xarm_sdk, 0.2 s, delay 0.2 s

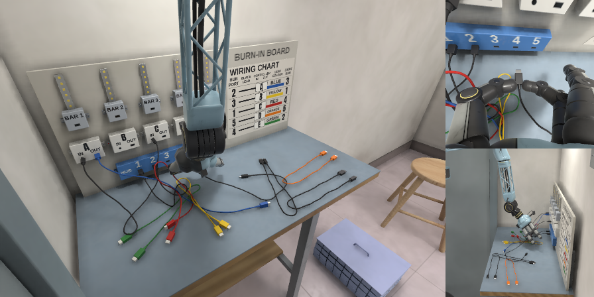R 769 335 76, 70 5 -72, 16 -98 9, 8, tips 0 -17 159, 30 94 177, 0 14 160, -30 94 177. Camera 146 393 505, 83 -22 -51, -27 -96 -3
arm.set_servo_cartesian([769.0, 335.4, 75.7, 172.5, -43.8, 14.6])
arm.set_gripper_position(45)
arm.move_thumb(0.0, -17.5, 158.6)
arm.move_index(30.3, 94.4, 176.7)
arm.move_middle(0.0, 14.0, 160.5)
arm.move_ring(-30.3, 93.9, 176.6)

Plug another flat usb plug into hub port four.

arm.set_servo_cartesian([817.6, 348.7, 63.8, 172.4, -43.7, 14.6])
arm.set_gripper_position(0)
arm.move_thumb(0.0, 5.5, 142.6)
arm.move_index(30.3, 94.3, 176.8)
arm.move_middle(0.0, -20.0, 134.5)
arm.move_ring(-30.3, 94.0, 176.5)
